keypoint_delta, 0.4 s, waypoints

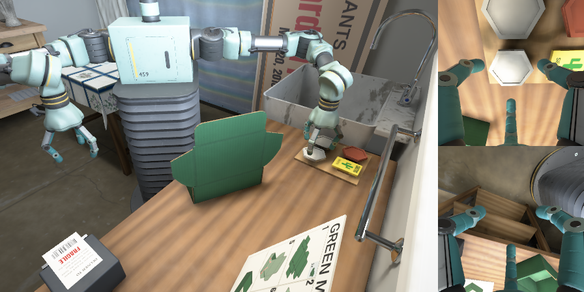R -414 444 573, 0 100 0, 71 0 70, 85, tips 0 -51 146, 44 25 147, -44 25 147. L 347 526 710, 0 100 0, 98 0 -18, 89, tips 0 52 147, 45 -27 147, -45 -26 146. Base. Camera 1362, 0 60 80, 100 0 0

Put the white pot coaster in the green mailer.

R500500500497500497503500504t500500500i501501500m499500500 L498524500505501500496500499t500500500i500501500m500500500 B500500500
